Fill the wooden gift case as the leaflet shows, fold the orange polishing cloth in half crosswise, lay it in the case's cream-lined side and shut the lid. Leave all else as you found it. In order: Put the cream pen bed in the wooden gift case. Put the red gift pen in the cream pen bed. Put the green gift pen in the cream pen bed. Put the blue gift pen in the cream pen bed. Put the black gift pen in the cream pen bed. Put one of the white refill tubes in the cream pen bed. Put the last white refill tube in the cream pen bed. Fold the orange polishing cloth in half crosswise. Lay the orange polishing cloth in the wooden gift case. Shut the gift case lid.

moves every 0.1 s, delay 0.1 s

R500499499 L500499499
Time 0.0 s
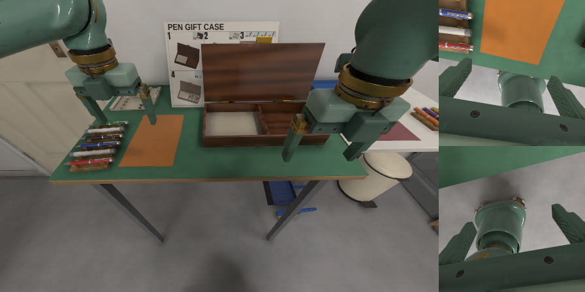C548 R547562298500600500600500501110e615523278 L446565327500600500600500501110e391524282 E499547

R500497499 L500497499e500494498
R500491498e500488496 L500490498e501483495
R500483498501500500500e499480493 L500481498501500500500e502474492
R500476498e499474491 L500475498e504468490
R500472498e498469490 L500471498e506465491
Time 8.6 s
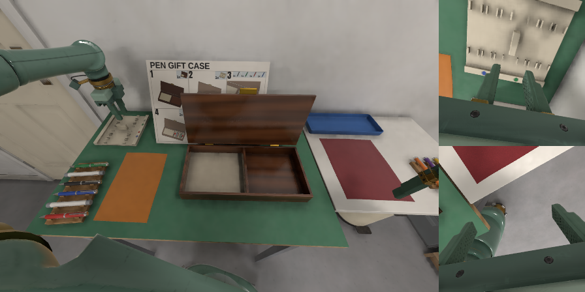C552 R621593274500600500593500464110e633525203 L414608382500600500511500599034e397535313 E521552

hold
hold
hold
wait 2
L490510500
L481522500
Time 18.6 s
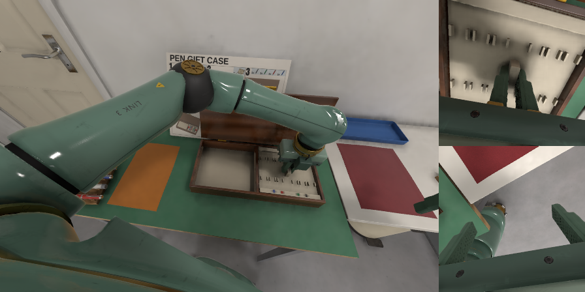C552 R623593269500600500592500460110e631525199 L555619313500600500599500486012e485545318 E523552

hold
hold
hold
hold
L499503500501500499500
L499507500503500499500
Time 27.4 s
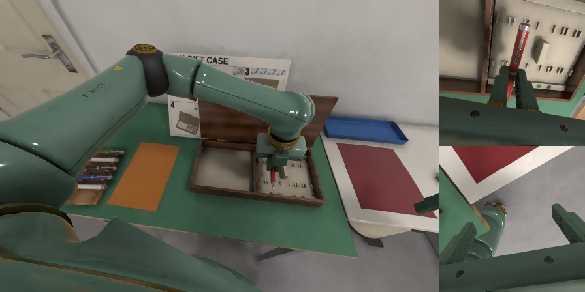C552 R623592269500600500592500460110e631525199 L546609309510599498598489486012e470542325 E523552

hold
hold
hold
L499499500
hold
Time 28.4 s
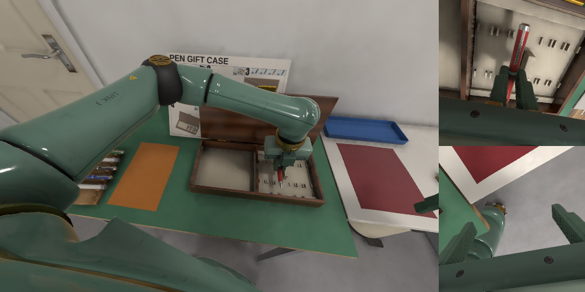C552 R623592269500600500592500460110e631525198 L549616314511599498598489487012e472547324 E523552

L502517501
L501514500
L501511500
L500507500
hold
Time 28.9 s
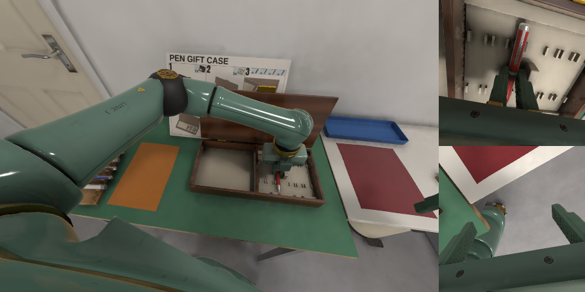C552 R623592269500600500592500460110e631525198 L550624314511599499598489487012e473552323 E523552

hold
L500500500500500500510
L500500500500500500504
hold
L500496499
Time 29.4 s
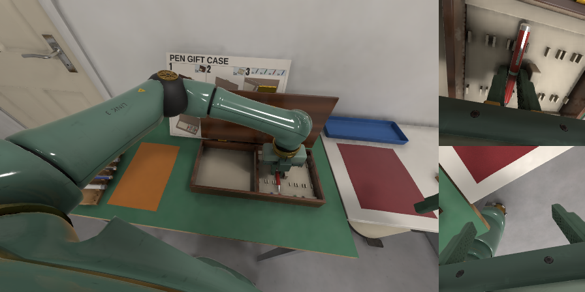C552 R623592269500600500592500460110e632525199 L550624314511599498598489487016e473552323 E523552

L498490499
L496477500
L492466501500501500500
L474468503500506501500
L454477506500512501500
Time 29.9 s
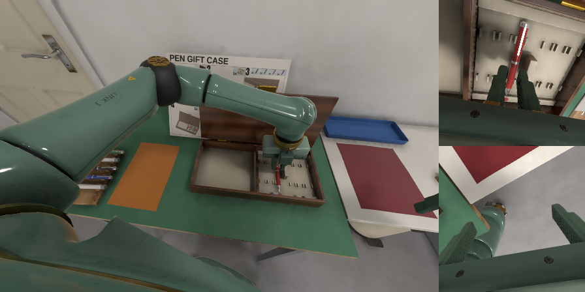C552 R623593269500600500592500460110e631525199 L544612315511599499598489483016e467544327 E523552

L440488509500516501500
L433497509500518502500
L431501509500519503500
L431501509500519503500
L431502509500520503500
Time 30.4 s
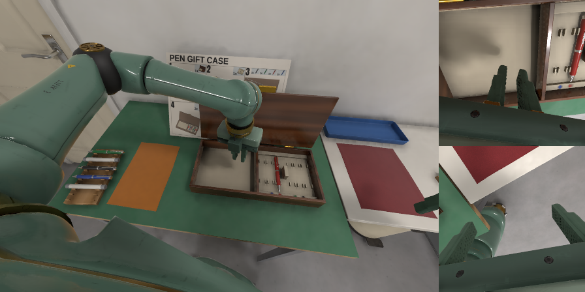C552 R623592269500600500592500460110e631525198 L509609320508600497587491452016e433542329 E523552

L430502509500520503500
L431502509500519502500
L431502509500519502500
L431502509501519502500
L430501509501519502500
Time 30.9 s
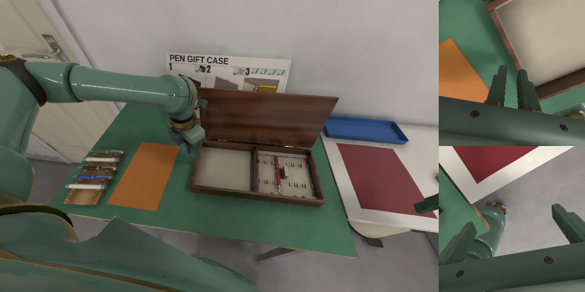C552 R623592269500600500592500460110e632525198 L473610326505600496564494424016e399543316 E523552

L430502509501519503500
L430502509501519502500
L431502509501519502500
L431502509501519502500
L431502510501519502500
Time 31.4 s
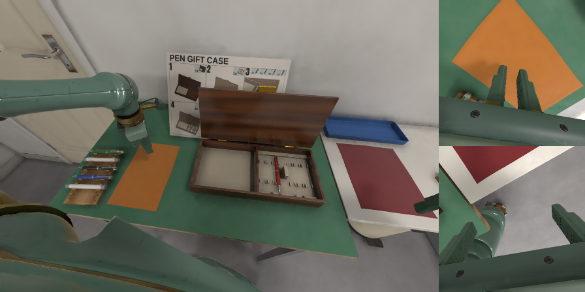C552 R623592269500600500592500460110e632525198 L436611332502600498534497406016e376540292 E523552

L431502510501519501500
L432501509501519501500
L435501508501518501500
L448501507501515501500e492501479
L463501505501510501500e496503487
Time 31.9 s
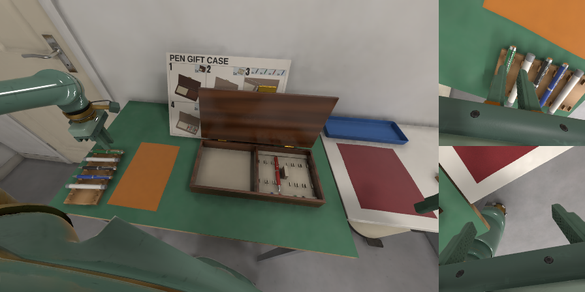C552 R623592269500600500592500460110e632525199 L401612337501600499501499400016e369538275 E523552

L481500503501505501500e498500493
L493500501
hold
hold
L500509499500500500510
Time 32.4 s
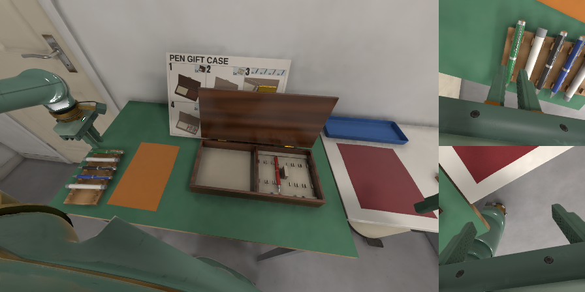C552 R623592269500600500592500460110e632525199 L396612338500600500496500400017e368538274 E523552

L501517499500499500500
L501520499
L500520499
L500518500
L500514500
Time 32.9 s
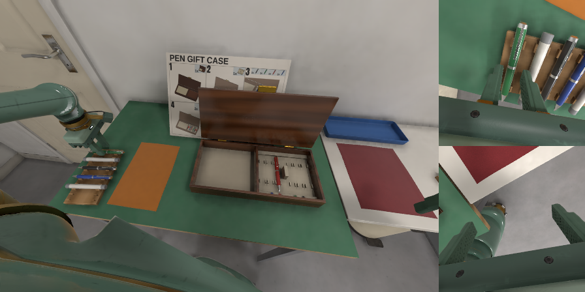C552 R623592269500600500592500460110e632525199 L397622338500600500497500400026e369538277 E523552

L499507499
L499502499
hold
hold
L501499500500500500482
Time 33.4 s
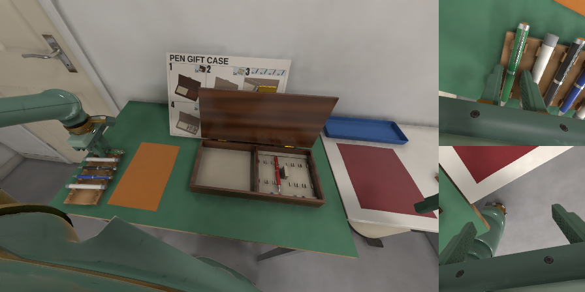C552 R623592269500600500592500460110e632525199 L397624338500600500497500400026e369538277 E523552

hold
L500500500
hold
L500498500500500500496
L500487500
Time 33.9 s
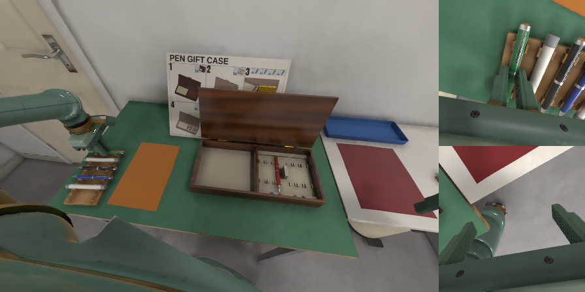C552 R623592269500600500592500460110e632525199 L397624338500600500497500400013e369538277 E523552

L502476499501499500500
L516471497501495500500
L533472495500492500500
L548482493500488500500
L559493491501485500500
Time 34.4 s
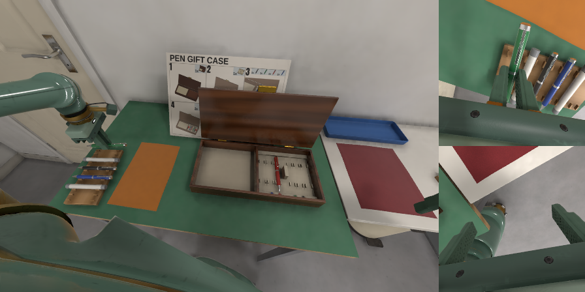C552 R623592269500600500592500460110e632525199 L410611336500600501509501400012e369537277 E523552

L563497491501484500500
L563497491501485499500
L564497490501485499500
L564497490501484500500e528509545
L564497490501483500500e536506548
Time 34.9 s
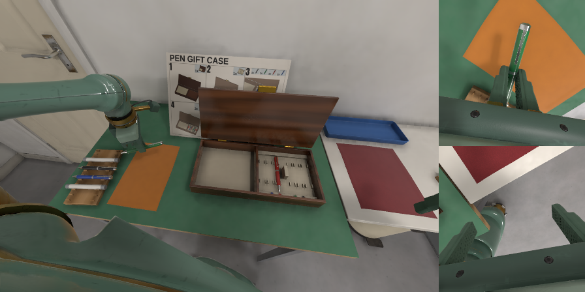C552 R623592269500600500592500460110e632525199 L444610330498600503538503407012e380542298 E523552

L563497491502484500500e543503548
L563497490501484500500
L563497490501484500500
L563497490501484499500
L563498490501483499500
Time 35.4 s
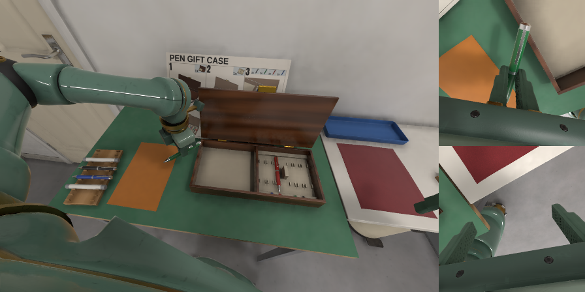C552 R623592269500600500592500460110e632525199 L479608324496600504563506423012e409542322 E523552

L563498490501483500500
L564498490501484500500
L563498490501484500500
L563499490501484500500
L563500490501484500500
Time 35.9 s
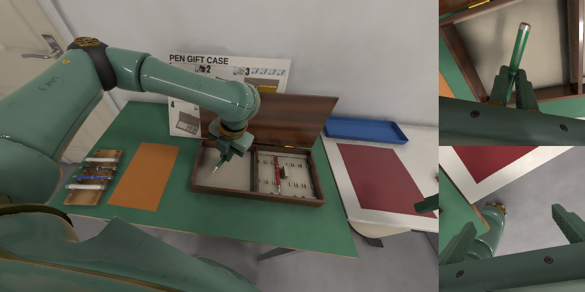C552 R623592269500600500592500460110e632525199 L513608318492600504584509446012e447539330 E523552

L563500490501484499500
L563500490501483499500
L563501490501484500500e560505479
L562502491501484500500
L559503491501485499500
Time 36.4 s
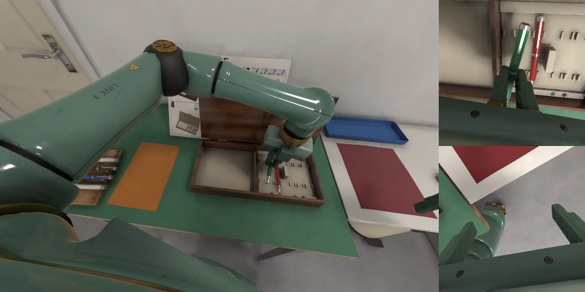C552 R623592269500600500592500460110e631525199 L547608312488599503596512473012e482539320 E523552

L547502493500488499500
L532501495500492499500
L516500498500495499500
L504500501
L500500502500500499500
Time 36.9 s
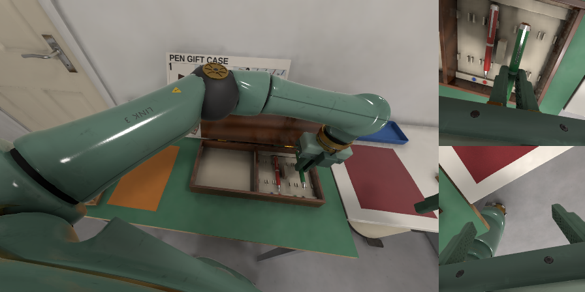C552 R623592269500600500592500460110e631525199 L562609310488599501598512487012e497542309 E523552

L499500501
hold
hold
L500509504
L499517507
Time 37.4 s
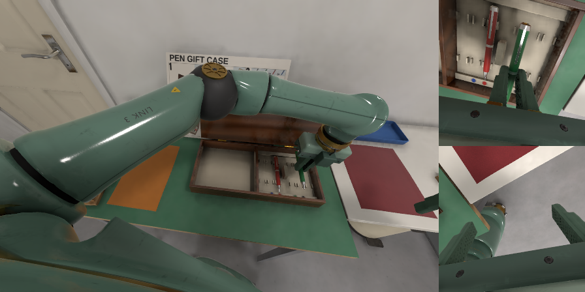C552 R623592269500600500592500460110e632525199 L562611311489599501598511486012e497543309 E523552

L499520505500499500500
L498519503
L498518501
L497515501
L498512500
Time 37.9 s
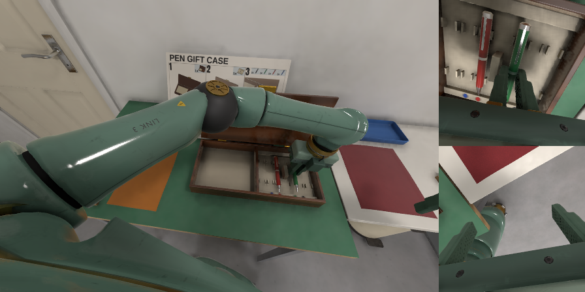C552 R623592269500600500592500460110e631525198 L561621312489599501598512487012e497549308 E523552

L499509500
L499505500
hold
hold
L500500500500500500510
